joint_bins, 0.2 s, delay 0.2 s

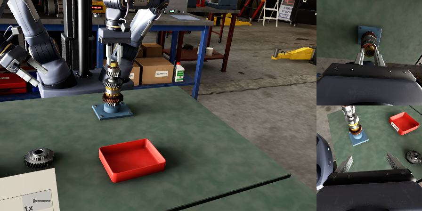R joints 9 11 -19 99 37 73 67, 442 -263 971, 26 72 -64, 94 -34 0, 105. L joints -12 37 41 73 -36 94 -127, 452 4 1017, 0 0 -100, 1 -100 0, 29. Torso joints 402. Base. Camera 1486 -346 1362, -79 43 -43, 43 90 10

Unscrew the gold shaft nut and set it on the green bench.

128 128 128 128 128 128 128 243 118 124 109 128 138 124 213 1 128 128 128 128
